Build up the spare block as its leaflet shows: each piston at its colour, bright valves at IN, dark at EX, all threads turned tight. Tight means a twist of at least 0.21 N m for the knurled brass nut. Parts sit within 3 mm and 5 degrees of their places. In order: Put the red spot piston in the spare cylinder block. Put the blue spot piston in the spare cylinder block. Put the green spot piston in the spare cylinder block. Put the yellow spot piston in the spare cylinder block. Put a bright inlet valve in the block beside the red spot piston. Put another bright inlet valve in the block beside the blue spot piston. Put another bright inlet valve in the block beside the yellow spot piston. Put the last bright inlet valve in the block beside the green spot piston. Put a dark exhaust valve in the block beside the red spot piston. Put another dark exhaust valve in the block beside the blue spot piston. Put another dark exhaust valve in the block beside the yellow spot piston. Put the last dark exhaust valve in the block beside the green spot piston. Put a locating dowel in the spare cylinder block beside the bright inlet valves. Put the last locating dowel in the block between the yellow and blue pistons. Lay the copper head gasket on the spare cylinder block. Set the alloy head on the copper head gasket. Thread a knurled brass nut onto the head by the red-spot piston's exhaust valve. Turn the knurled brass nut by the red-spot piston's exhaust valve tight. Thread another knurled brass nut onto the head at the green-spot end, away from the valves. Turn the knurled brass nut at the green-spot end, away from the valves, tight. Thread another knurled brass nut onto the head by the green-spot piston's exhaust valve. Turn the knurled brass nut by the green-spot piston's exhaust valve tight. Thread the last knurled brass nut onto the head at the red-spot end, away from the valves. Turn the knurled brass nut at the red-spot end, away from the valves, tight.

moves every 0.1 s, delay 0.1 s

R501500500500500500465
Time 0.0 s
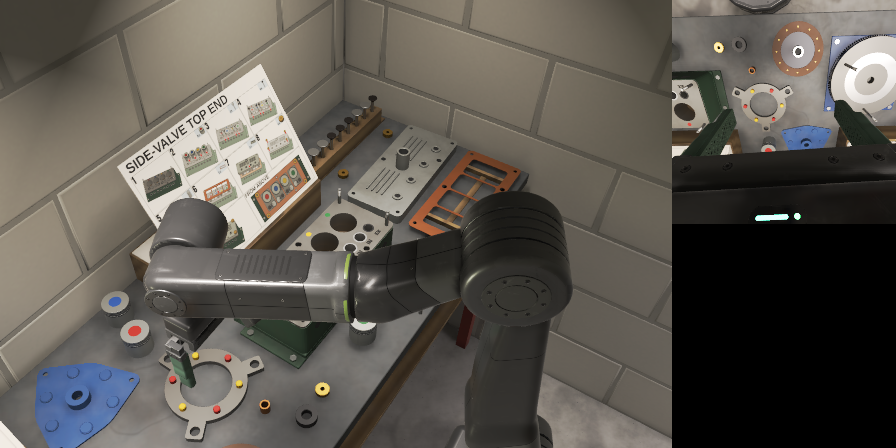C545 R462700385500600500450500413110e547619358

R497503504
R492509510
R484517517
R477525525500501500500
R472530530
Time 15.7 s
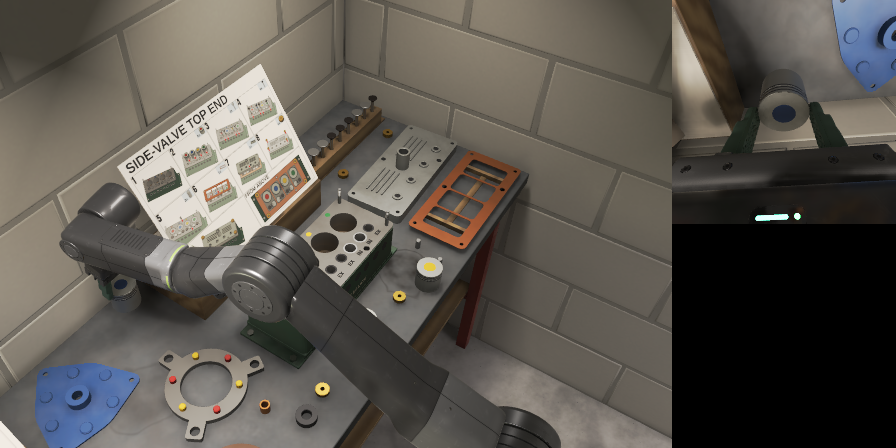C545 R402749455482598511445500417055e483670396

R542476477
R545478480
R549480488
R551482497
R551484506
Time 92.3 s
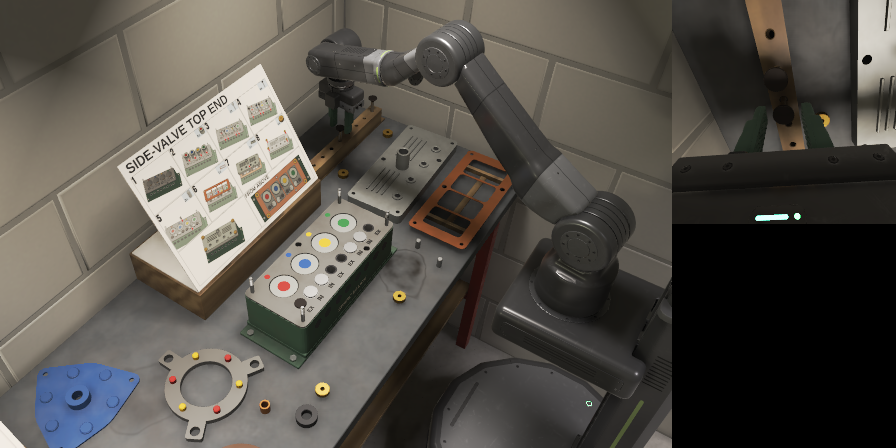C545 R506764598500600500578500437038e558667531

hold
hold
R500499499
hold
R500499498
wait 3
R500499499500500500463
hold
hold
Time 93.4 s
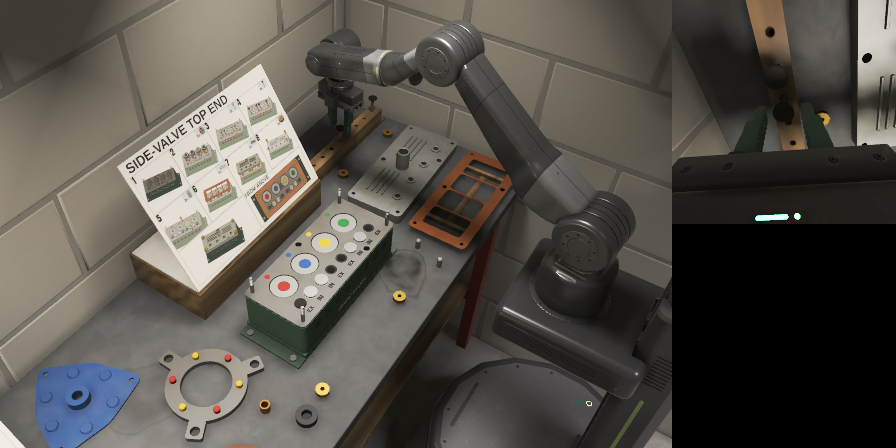C545 R506763598500600500578500437038e558667530

R501499500
hold
R501499499
R501494499
R501485499
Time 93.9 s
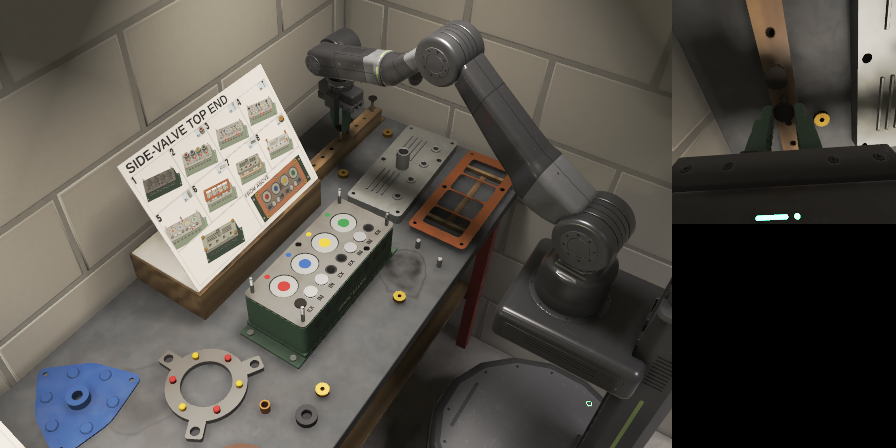C545 R506763598500600500578500437022e558667531

R500475499
R500470499
R499470491
R497475477
R495479464
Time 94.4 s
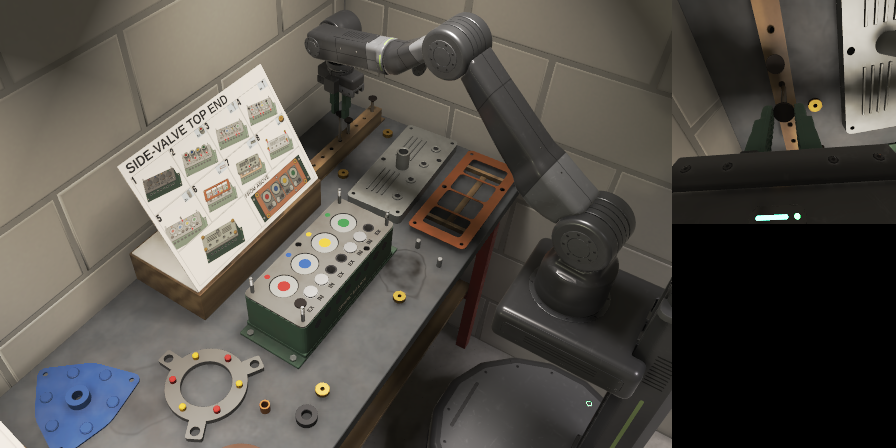C545 R505750595500600500577500437022e560661528

R494482454
R493484450
R492485448
R492485448
R493485449
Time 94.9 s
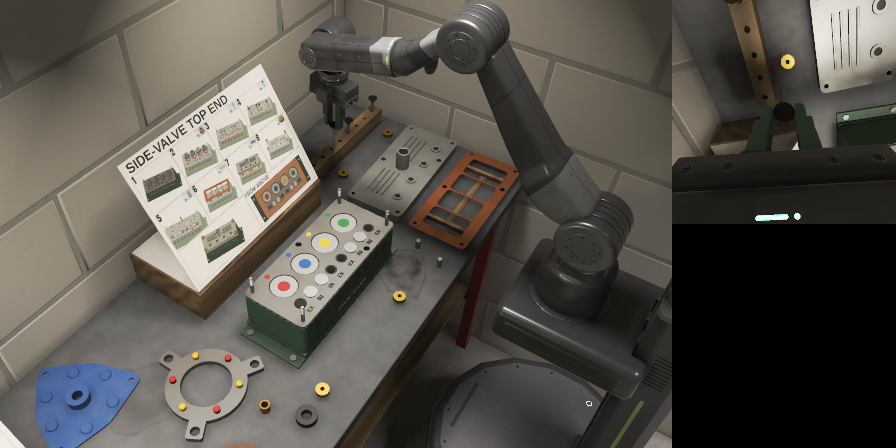C545 R501741570500600500578500437022e563648512

R494486449
R495487448
R496488448
R497489448
R499491448
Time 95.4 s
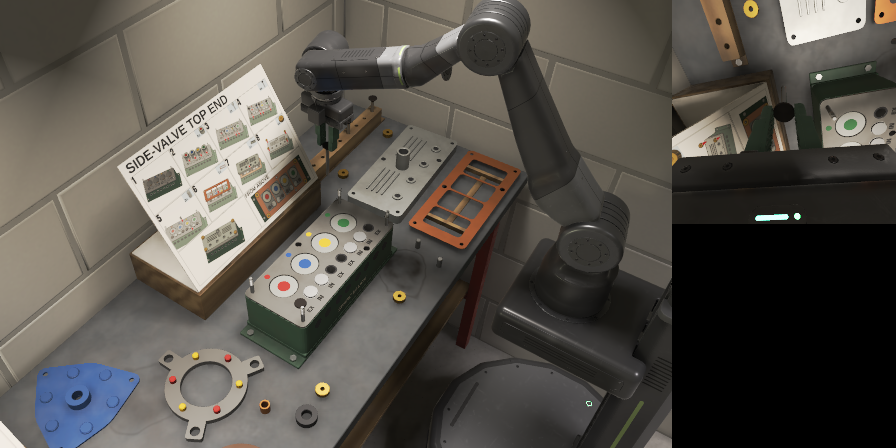C545 R498734541500600500577500437022e568637496

R500492447
R501492447
R502493447
R503495447
R504496447
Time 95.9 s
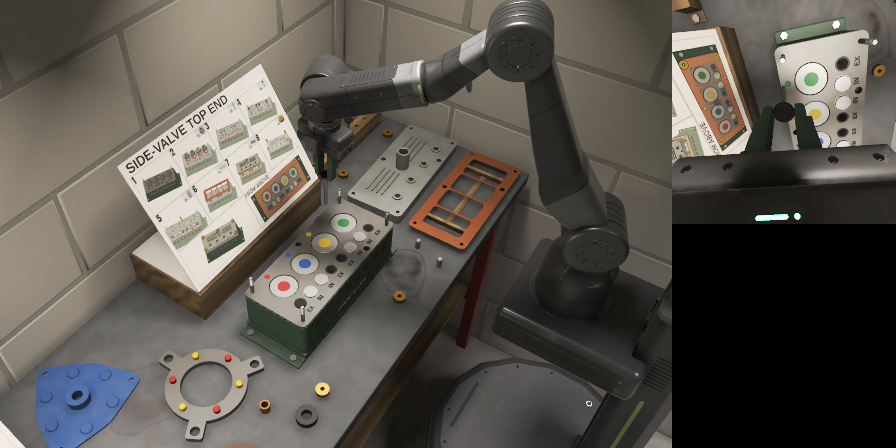C545 R498730512500600500578500437022e574631481

R505497448
R506497448
R505500448
R505503450
R504508460
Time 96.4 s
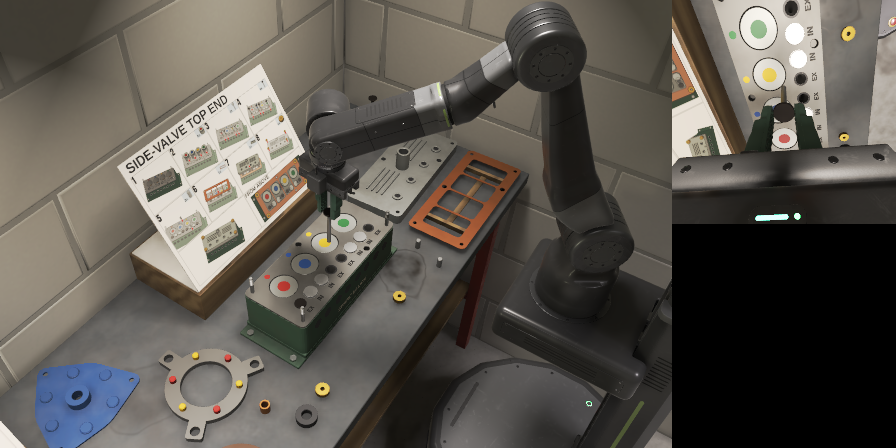C545 R500730483500600500578500437022e580627470

R503513476
R502511490
R502505497
hold
hold
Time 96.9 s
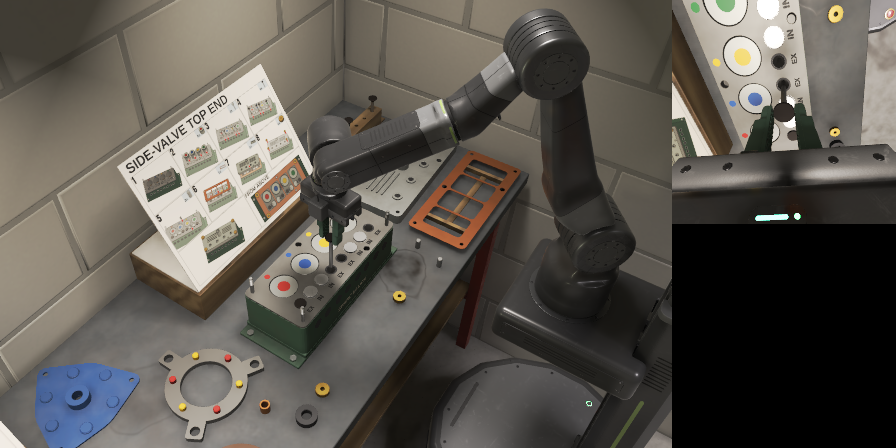C545 R501735473500600500577500437022e580627465

hold
hold
hold
R501499502
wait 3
R502507500
R502515500
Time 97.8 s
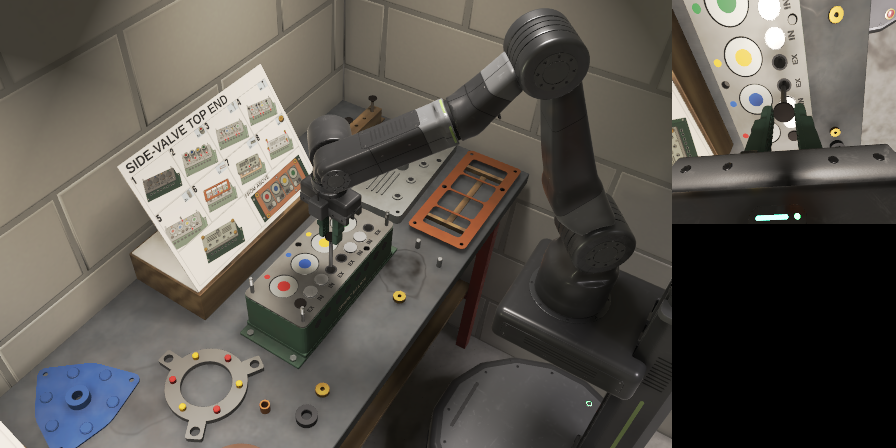C545 R501735474500600500578500437022e580627465

R501520500
R501522500
R501523500
R501523500
R501524500
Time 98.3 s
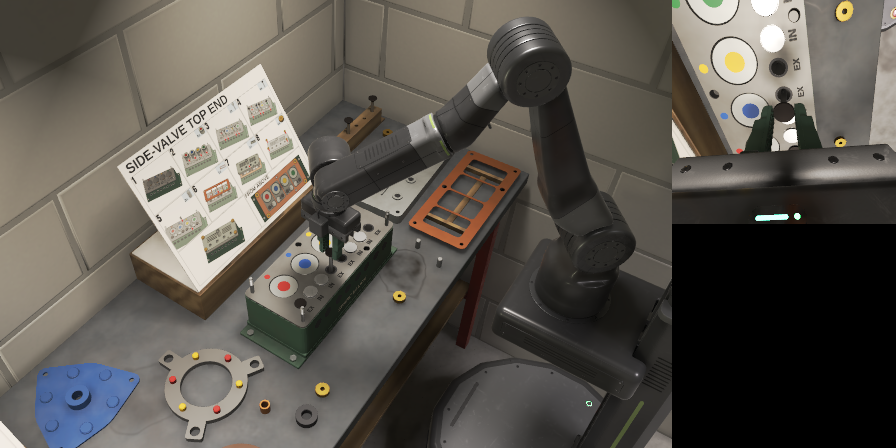C545 R501747473500600500578500437022e574630465

R501522500
R501519501
R502515501
R502508500
R501502500
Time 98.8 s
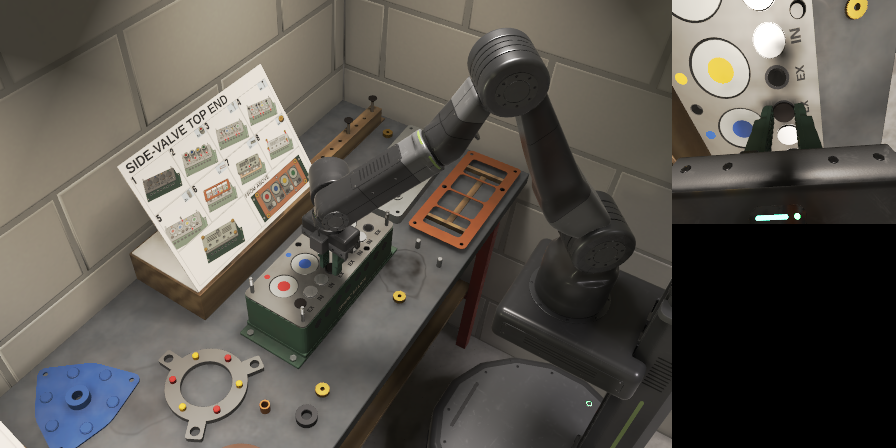C545 R502758473500600500578500437022e567634464

hold
hold
R501498500500500500516
hold
hold
hold
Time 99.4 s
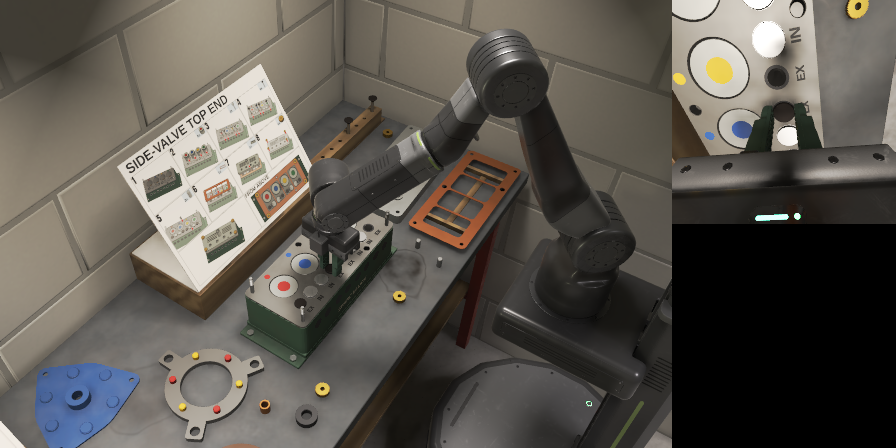C545 R501758473500600500578500437022e567635464

hold
R502500501
R502498501
R501489502
R501478505
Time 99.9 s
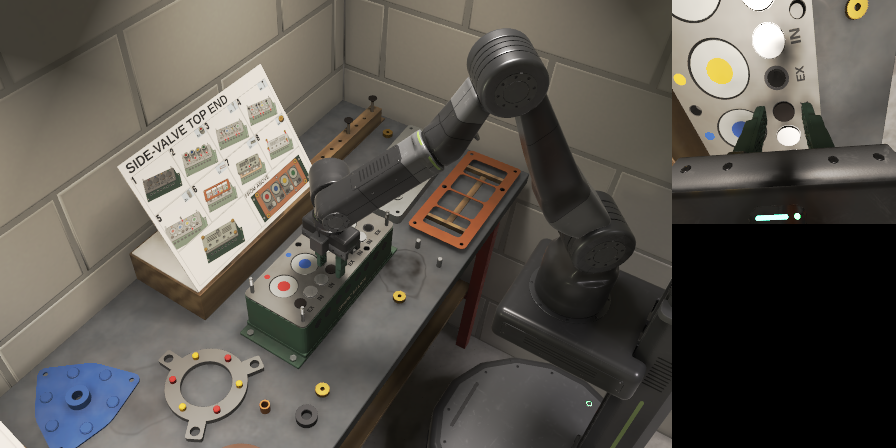C545 R502758473500600500578500437038e567634464

R503470516
R504468530
R505473542
R505482550
R505491554
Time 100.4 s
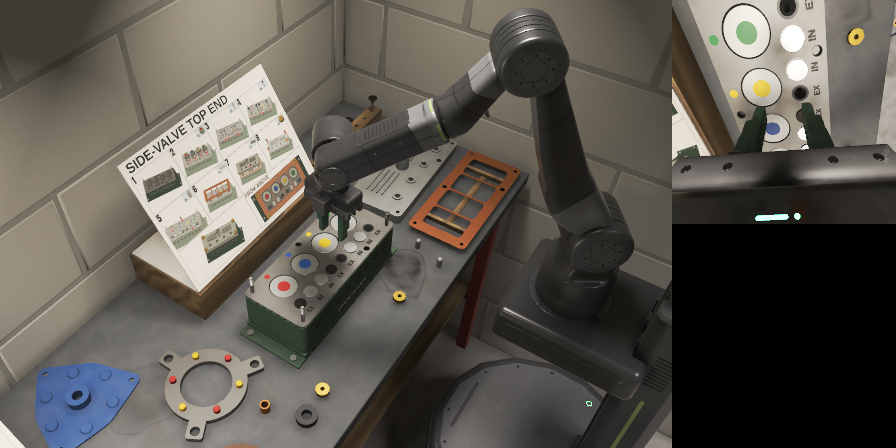C545 R503743488500600500578500437038e575630470

R505496555
R506499555
R506501555
R506502555
R505503555
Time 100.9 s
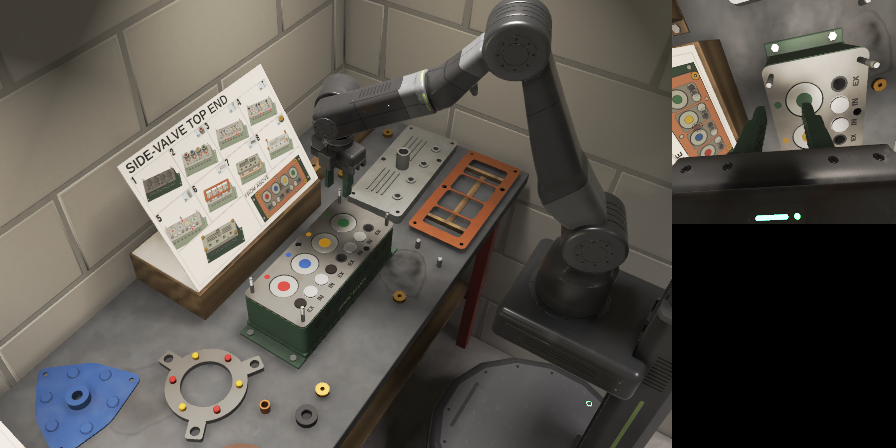C545 R505742519500600499578499437038e574631483

R505503555
R506503554
R506502554
R505502554
R505503554
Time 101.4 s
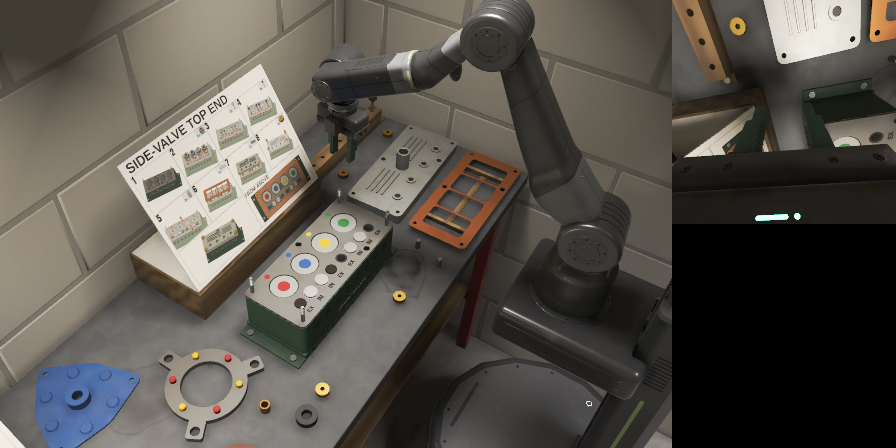C545 R507744549500600499578499437038e570637498

R505503555
R506503555
R506503554
R505505553
R505507553
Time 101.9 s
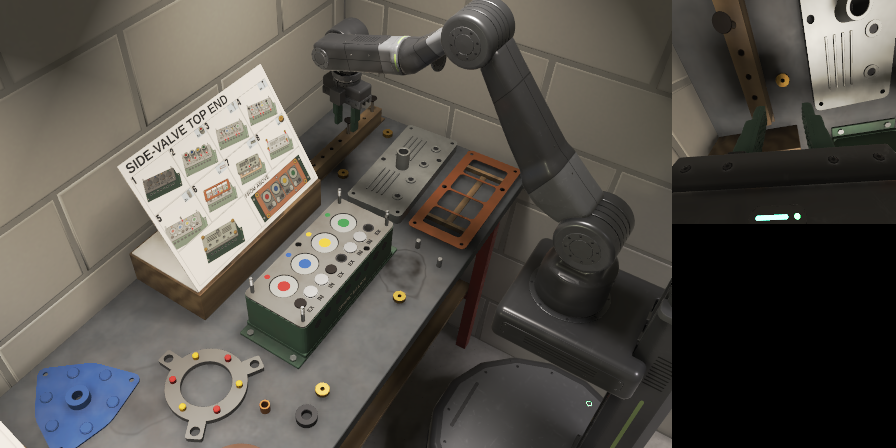C545 R510746580500600499578499437038e566647515

R505512552
R504517549
R503524537
R503529523
R502526509
